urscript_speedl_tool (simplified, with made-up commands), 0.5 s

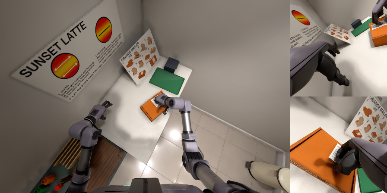R 117 780 236, 6 100 -6, -66 9 74, 25, tips 15 28 123, 22 67 124, 5 71 124, -11 40 64, -27 37 58. L -265 692 159, 8 97 25, -31 26 -91, 90, tips 15 6 124, 25 -99 125, 5 -99 125, -11 -40 66, -27 -38 60. Base. Camera 866, 0 93 36, 100 0 0

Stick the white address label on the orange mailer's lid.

right: speedl(in_tool([0.001, 0.001, 0.000, 0.00, 0.00, 0.00]), a=5)
right: rq_move(121)
right: set_thumb([0.000, -0.004, -0.001])
right: set_index([0.002, 0.019, 0.001])
right: set_middle([0.000, 0.006, 0.001])
right: set_ring([0.000, 0.000, 0.000])
right: set_little([0.000, 0.000, 0.000])
left: speedl(in_tool([0.000, 0.000, 0.000, 0.00, 0.00, 0.00]), a=5)
left: rq_move(18)
left: set_thumb([0.000, 0.000, 0.000])
left: set_index([0.000, 0.000, 0.000])
left: set_middle([0.000, 0.000, 0.000])
left: set_ring([0.000, 0.000, 0.000])
left: set_little([0.000, 0.000, 0.000])
set_base([0.000, 0.000, 0.000])
